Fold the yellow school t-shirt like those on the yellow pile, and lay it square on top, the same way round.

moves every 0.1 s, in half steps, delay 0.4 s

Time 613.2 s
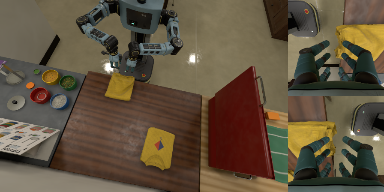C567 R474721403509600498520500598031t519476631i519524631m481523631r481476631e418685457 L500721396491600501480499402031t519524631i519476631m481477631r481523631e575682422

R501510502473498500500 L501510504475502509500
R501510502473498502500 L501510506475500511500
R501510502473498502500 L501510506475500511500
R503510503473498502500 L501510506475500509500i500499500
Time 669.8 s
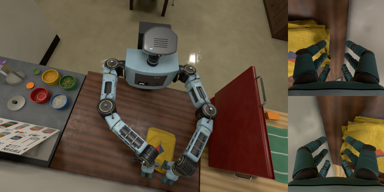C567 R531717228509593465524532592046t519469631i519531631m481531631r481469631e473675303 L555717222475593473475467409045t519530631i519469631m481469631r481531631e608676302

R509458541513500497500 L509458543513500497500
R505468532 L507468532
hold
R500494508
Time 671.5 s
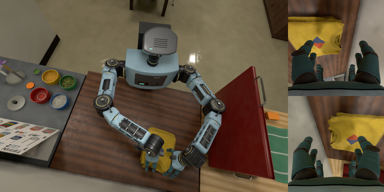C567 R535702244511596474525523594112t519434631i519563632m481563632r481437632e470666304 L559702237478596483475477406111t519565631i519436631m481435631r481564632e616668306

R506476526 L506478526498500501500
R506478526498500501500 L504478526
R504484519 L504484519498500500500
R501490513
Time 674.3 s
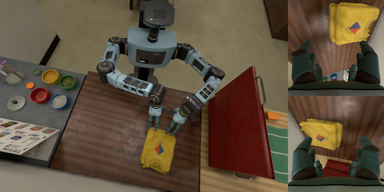C567 R538695300510595471525526593112t519434631i519566631m481566631r481434631e469662350 L562694293477595480475474407111t519566631i519434631m481434631r481566631e624666355

hold
hold
hold
hold
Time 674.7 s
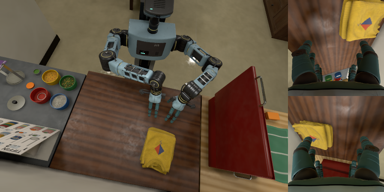C567 R539695315510595471525526593112t519434631i519566631m481566631r481434631e470662368 L563694308477595480475474407111t519566631i519434631m481434631r481566631e624666372

hold
hold
hold
R500508490498500501500t500502500i500497500m500497500r500503500 L502508490498500500500t500498500i500503500m500502500r500498500
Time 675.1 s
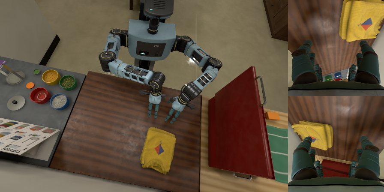C567 R539695314510595471525526593112t519434631i519566631m481566631r481434631e470662369 L563695307477595480475475406111t519566631i519434631m481434631r481566631e624666373

R504514481495500503500t500512500i500488500m500488500r500512500 L506514481494500499500t500488500i500513500m500512500r500488500
R506520473493502504500t500512500 L509520471492500500500
R509524469493502504500t500511499i500489499m500490499r500510499 L510524467492500500500t500490500i500512500m500511500r500489500
R510524467493502503500t500511499i500490499m500490499r500510499 L510524465492498500500t500490499i500511499m500510499r500490499
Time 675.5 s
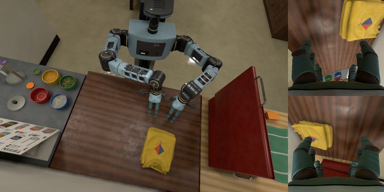C567 R539695315510595471525526593112t519434631i519566631m481566631r481434631e470662369 L563695308477595480475474407111t519566631i519434631m481434631r481566631e625666373

R508524467491500502500t500512500i500489500m500489500r500511500 L510524467490498500500t500489500i500512500m500511500r500489500
R508524467491500504500t500513500i500488500m500488500r500512500 L510524467490498500500t500489500i500512500m500511500r500489500
R508524467491500504500t500513500i500488500m500488500r500512500 L510524467490500500500t500488500i500513500m500512500r500488500
R508524467491502504500t500512500i500488500m500489500r500511500 L510524467492500500500t500489500i500512500m500511500r500489500
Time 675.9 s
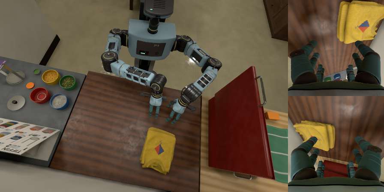C567 R540698310507594468525529592089t519448631i519553631m481554631r481446631e472663368 L564698303477594477475471408089t519553632i519448631m481447631r481553632e624667372

R508524467491502504500t500512500i500488500m500489500r500512500 L510526467492500500500t500489500i500512500m500511500r500489500
R508524467493502504500t500507500i500488500m500488500r500512500 L510524467490500500500t500488500i500512500m500512500r500488500
R507524469493502504500t500505500i500489500m500488500r500511500 L510524467490498500500t500495500i500505500m500512500r500489500
R507524469493502504500t500504500i500495500m500495500r500505500 L510524467490498500500t500494500i500505500m500506500r500494500
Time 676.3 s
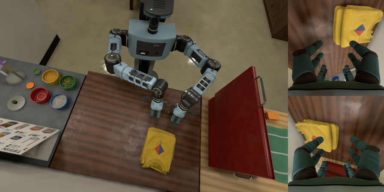C567 R541702304505593464524534591059t519464631i519540631m481540631r481460631e476665368 L566702297477593472476466409060t519538631i519462631m481460631r481540631e624670372

R509524469491500504500t500501500 L510524467492498500500t500498500i500501500m500501500r500498500
R508524467491500504500t500505499i500492498m500492498r500508498 L510524467490500500500t500493498i500508498m500506498r500493498
R508524467491500502500t500500501i500499499m500498499r500501499 L510524467490500500500t500499500i500501500m500502500r500498500
R507524469491502504500t500504499i500493498m500493498r500507498 L510524467490500500500i500501500m500502500
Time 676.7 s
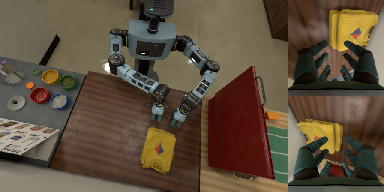C567 R543706298503592461524538589037t519474631i519527631m481527631r481473631e481667367 L568706291477592467476462411038t519527631i519473631m481473631r481527632e624672371

R507524469491502504500t500499501i500502501m500501501r500499501 L510524467492500498500
R507524469491502504500t500499500r500499501 L510524467492498498500
R507524469i500503501 L507524469492498500500
R503524476493500503500m500501500 L505524477492498500500
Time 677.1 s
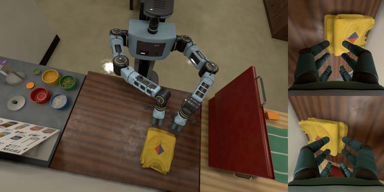C567 R544710292501590457524542588030t519477631i519523630m481523630r481477630e487670367 L569710286477590463476458412030t519523631i519477631m481476631r481523631e623674370

R501524486493500503500 L501524486492500500500
R497524493 L498524491494500501500
R495524495494500501500 L495524495
R495524495 L497524495496500501500
